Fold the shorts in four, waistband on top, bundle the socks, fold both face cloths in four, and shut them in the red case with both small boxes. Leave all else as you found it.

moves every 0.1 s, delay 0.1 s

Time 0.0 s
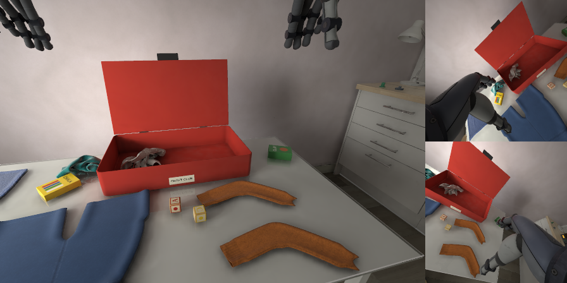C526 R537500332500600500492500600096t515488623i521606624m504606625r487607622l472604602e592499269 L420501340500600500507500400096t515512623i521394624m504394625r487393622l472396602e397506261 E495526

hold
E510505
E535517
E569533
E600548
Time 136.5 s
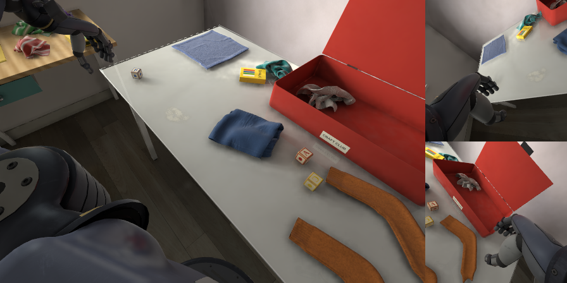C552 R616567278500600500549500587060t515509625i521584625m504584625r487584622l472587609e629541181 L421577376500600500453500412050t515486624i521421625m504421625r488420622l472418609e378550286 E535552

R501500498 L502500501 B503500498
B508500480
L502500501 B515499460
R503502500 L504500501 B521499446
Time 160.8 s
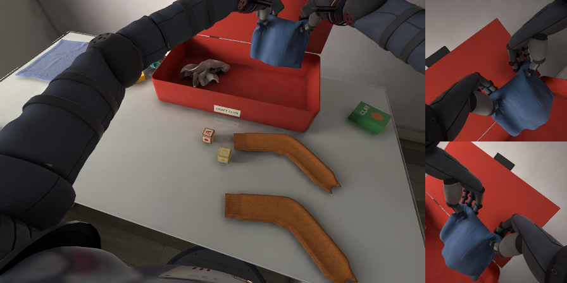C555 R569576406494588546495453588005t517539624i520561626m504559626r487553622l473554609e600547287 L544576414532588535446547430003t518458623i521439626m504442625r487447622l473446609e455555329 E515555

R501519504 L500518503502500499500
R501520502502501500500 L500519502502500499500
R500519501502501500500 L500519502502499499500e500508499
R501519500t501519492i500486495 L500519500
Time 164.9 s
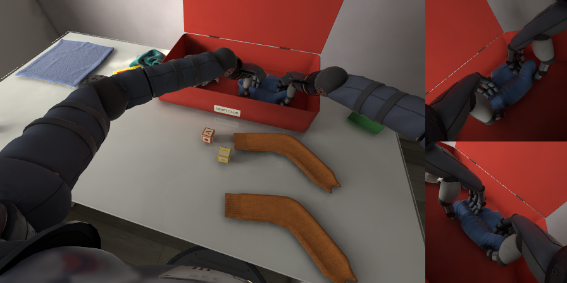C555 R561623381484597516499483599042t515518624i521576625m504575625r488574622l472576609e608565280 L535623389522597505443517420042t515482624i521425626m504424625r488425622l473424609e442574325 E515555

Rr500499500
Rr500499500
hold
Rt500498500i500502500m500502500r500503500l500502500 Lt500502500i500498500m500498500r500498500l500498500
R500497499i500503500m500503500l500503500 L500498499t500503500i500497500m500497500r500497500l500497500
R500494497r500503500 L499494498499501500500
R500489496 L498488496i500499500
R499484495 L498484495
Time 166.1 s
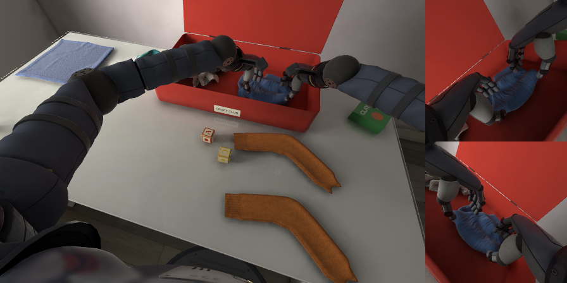C555 R561612377484597516499483599046t515517624i521577625m504577625r488578622l472580609e611560278 L534612385522597504442517420046t515484624i521423626m504423625r487422622l472421609e438571326 E515555

R506463490498500500500 L489463496e490480503
R508464489498500501500 L487464497498500501500e489481502
R509466489498500501500 L486466496e488483501
R510470488498500500500 L485469496498500501500e488485500
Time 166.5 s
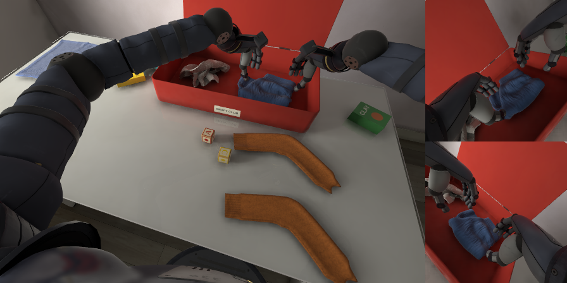C555 R563597373484598514499485599046t515517624i521577625m504577625r488578622l472580609e616553275 L529597384521598502442514419046t515484624i521423626m504423625r487422622l472421609e434563327 E515555

R509473485498500499500 L484473494499500502500e487487499
R510476483497500498500 L484476492499500503500e488486499
R510477481497500497500 L483478489499500504500
R510478479497500496500 L482478487500500504500
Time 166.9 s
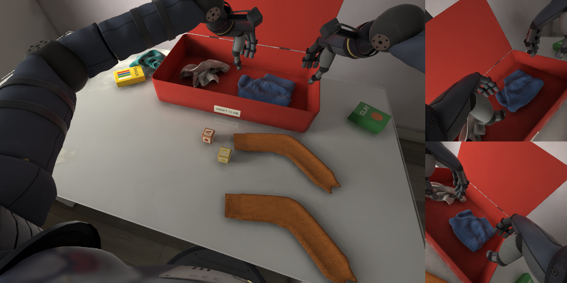C555 R568586366486598511499489599046t515517624i521577625m504577625r488578622l472580609e620547270 L522586380518598500442511419046t515484624i521423626m504423625r487422622l472421609e428557327 E515555

R511479476497500496500 L480479485500500504500
R511480473497500496500 L480480483499500505500
R512482471497500497500 L479481482499500505500
R513483469497500497500 L477482480500500504500
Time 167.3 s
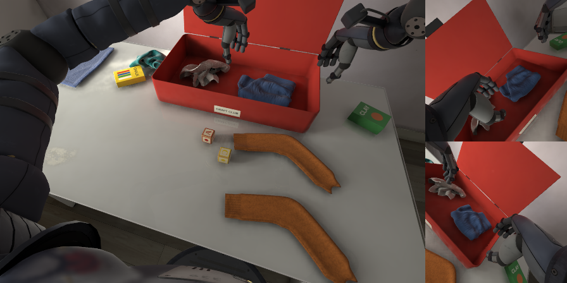C555 R573577355491599507499492600046t515517624i521577625m504577625r488578622l472580609e624541263 L514578374511599500442507419046t515484624i521423626m504423625r487422622l472421609e422552325 E515555

R513485466497500497500 L476484478500500504500
R512486465497500496500 L475486477499500505500
R512488466497500497500 L476489478499500505500e480490491
R512492468497500497500 L478491480499500504500e482490491
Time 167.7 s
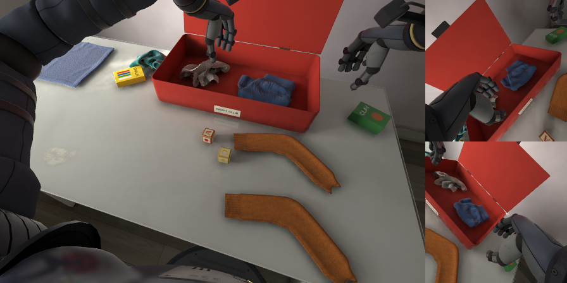C555 R578571341496600504499496600046t515517624i521577625m504577625r488578622l472580609e629538253 L503571365505600500441503419046t515484624i521423626m504423625r487422622l472421609e413548322 E515555

R510494472 L481495482499500503500
R508496477498500498500 L484496484500500502500
R507497482 L487497487500500502500
R505499486499500499500 L491499491
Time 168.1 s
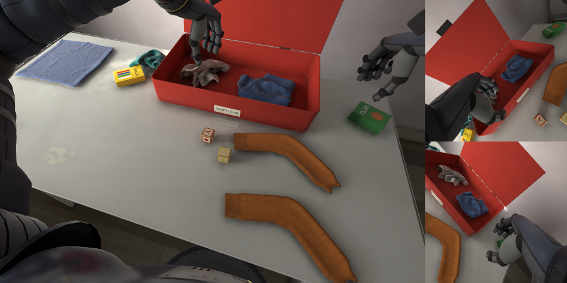C555 R583569329499600501499499600046t515517624i521577625m504577625r488578622l472580609e633538244 L495568357501600500442501419046t515484624i521423626m504423625r487422622l472421609e406545319 E515555

R503500492 L495500495
L498500498
hold
hold
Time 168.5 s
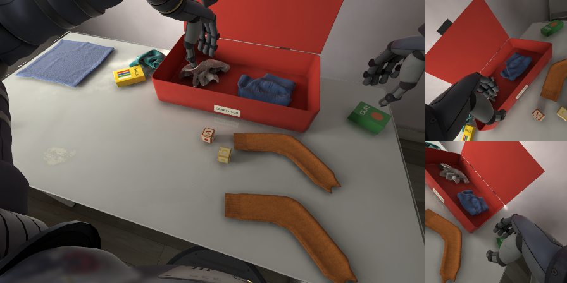C555 R584569326500600501499499600046t515517624i521577625m504577625r488578622l472580609e634538241 L493568355501600500442500419046t515484624i521423626m504423625r487422622l472421609e403545317 E515555

L504500502500500501500t500498500i500502500m500502500r500502500l500502500
L509500504500501501500t500490500i500511500m500510500r500510500l500510500
L515500508500502500500t500488500i500512500m500512500r500512500l500512500
L519501510500503500500t500489500i500513500m500512500r500513500l500512500
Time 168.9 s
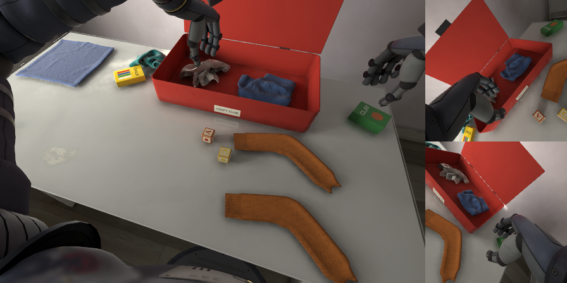C555 R584569327500600501499499600046t515517624i521577625m504577625r488578622l472580609e634538241 L496568356500600500441500419034t515478624i521429626m504429625r487428622l472427609e406545318 E515555

L523502512500503500500t500491500i500506500m500505500r500506500l500505500
L527503513500504500500t500497500i500505500m500505500r500505500l500505500
L531504515500505500500t500497500
L534506517500505500500t500498499i500503499m500501499
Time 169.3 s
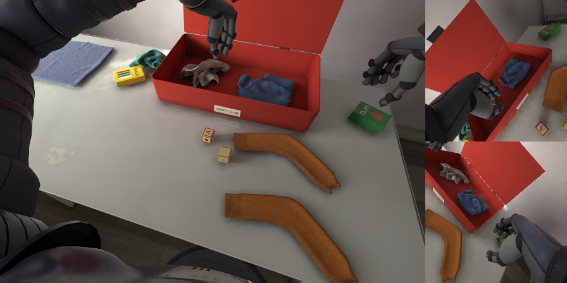C555 R584569327500600501499499600046t515517624i521577625m504577625r488578622l472580609e634538241 L506569362499600499436499423016t515469624i521439626m504438625r487438622l472436609e414545323 E515555

L534508518501505500500t501491498i500506498m500502499
L532509517501506499500t500499500i500501500m500501500e529502508
L530510516500506499500t500495499i500502499m500502500e527501506
L528511515500505500500t499503501i500497501m500500501
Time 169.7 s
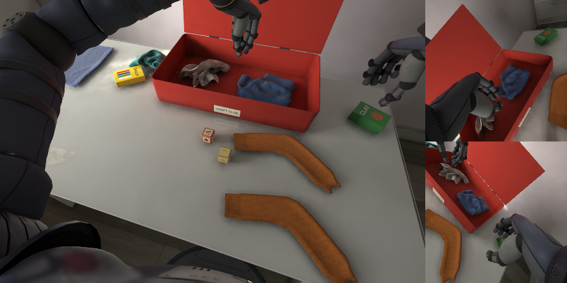C555 R584569327500600501499499600046t515517624i521577625m504577625r488578622l472580609e634538241 L520573369500600499430499428008t516464623i521442625m504440625r487439622l472437609e428546327 E515555

L527512514501505500500
L525514513501505500500
L522515512501506500500
L520515512500506499500
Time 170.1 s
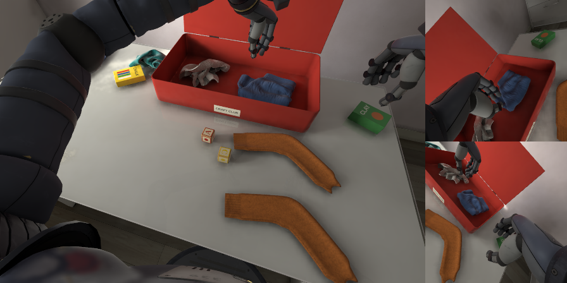C555 R584568327500600501499499600046t515517624i521577625m504577625r488578622l472580609e634538241 L531578375499600500425499434011t515466624i521440626m504440626r487439622l472437609e440547329 E515555

L518516511500505499500
L517516511501505500500
L514517510501505500500
L512517509500505500500
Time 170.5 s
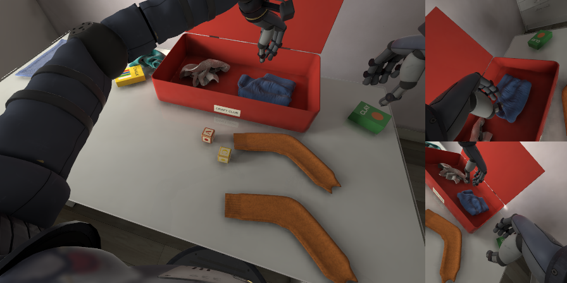C555 R584568327500600501499499600046t515517624i521577625m504577625r488578622l472580609e634538241 L539585380499600500420499440011t515466624i521440626m504440626r487439622l472437609e449551329 E515555

L509517508500505500500
L508519507500504500500
L506522506
L505525506
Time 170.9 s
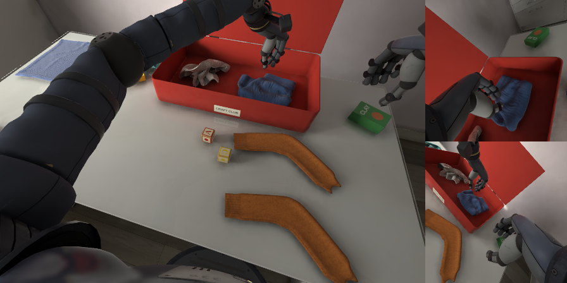C555 R584568327500600501499499600046t515517624i521577625m504577625r488578622l472580609e634538241 L543593383499600499416499446011t515466624i521440626m504440626r487439622l472437609e456554329 E515555

L504530506
L504533506
L503534504e506512497
L502532502
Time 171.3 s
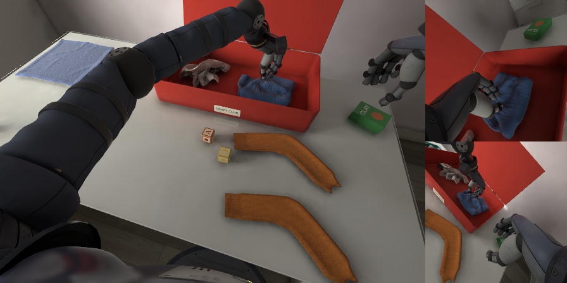C555 R584568327500600501499499600046t515517624i521577625m504577625r488578622l472580609e634538241 L545606386499600499416499446011t515466624i521440626m504440626r487439622l472437609e460561327 E515555

L501528501
L500525500
L500520499
L499517498
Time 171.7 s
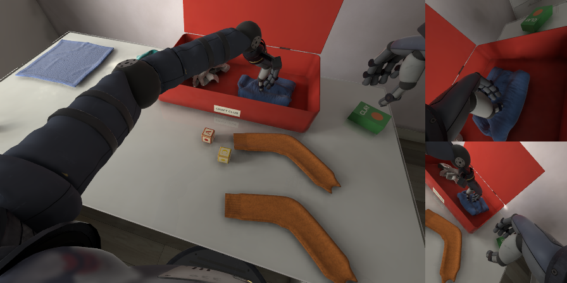C555 R584569327500600500499500600046t515517624i521577625m504577625r488578622l472580609e634538241 L545618386499600499416499445011t515466624i521440626m504440626r487439622l472437609e462566326 E515555

L500512499
L500508499
L500505499
hold
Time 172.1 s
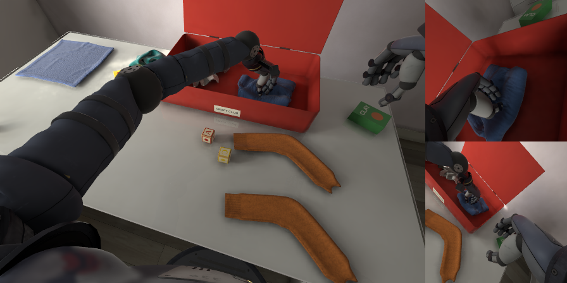C555 R584569327500600501499499600046t515517624i521577625m504577625r488578622l472580609e634538241 L545623386499600500416499445011t515466624i521440626m504440626r487439622l472437609e462569326 E515555

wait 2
Lt501501501
hold
L500500499
L499500498t501501500
L499500497
L498500496500501500500
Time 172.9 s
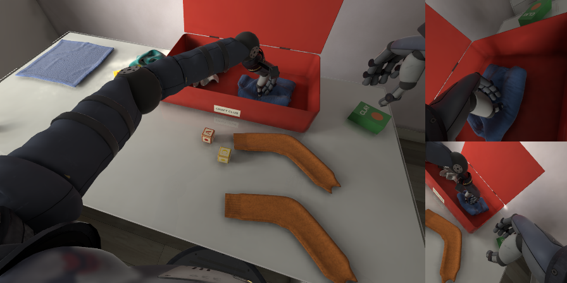C555 R584569327500600501499499600046t515517624i521577625m504577625r488578622l472580609e634538241 L545623386499600500416499445012t515467625i521440626m504440626r487439622l472437609e461569326 E515555

L498500494
L498501492t501500500
L498500491500500499500
L497500490
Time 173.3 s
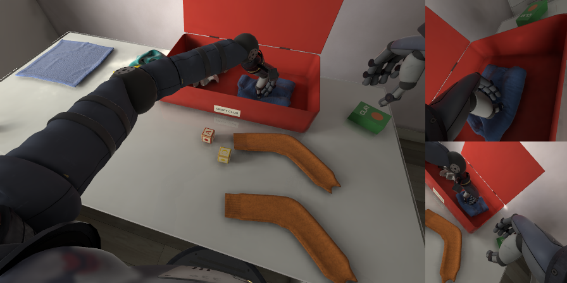C555 R584569327500600500499500600046t515517624i521577625m504577625r488578622l472580609e634538241 L544623383499600500416499446012t515467625i521440626m504440626r487439622l472437609e458570326 E515555

L496500489
L497500489500500500500
L497500490
L497501490t499500500
